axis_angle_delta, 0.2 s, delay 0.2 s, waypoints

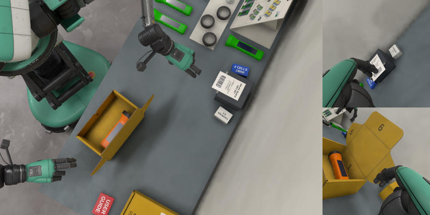R 523 -146 151, 22 36 -91, 48 77 42, 73, tips 15 3 125, 23 91 126, 6 91 125, -10 41 66, -21 39 60. L 526 414 178, 4 22 -97, -95 -29 -10, 88, tips 14 5 124, 24 -98 126, 6 -99 125, -10 -40 66, -21 -39 60. Base. Camera 746 123 1339, -13 11 -99, 64 77 0

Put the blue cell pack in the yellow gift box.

right position: 0.0 -0.1 -0.1; rotation: -0.75 0.11 0.66 0.3; gripper: 7.3; thumb: 0.0 0.0 0.0; index: 0.0 0.0 0.0; middle: 0.0 0.0 0.0; ring: 0.0 0.0 0.0; little: 0.0 0.0 0.0
left position: 5.5 8.6 -4.1; rotation: -0.73 -0.12 0.67 9.2; gripper: 8.8; thumb: 0.0 0.0 0.0; index: 0.0 0.0 0.0; middle: 0.0 0.0 0.0; ring: 0.0 0.0 -0.1; little: 0.0 0.0 -0.1
base: 0.0 0.0 0.0
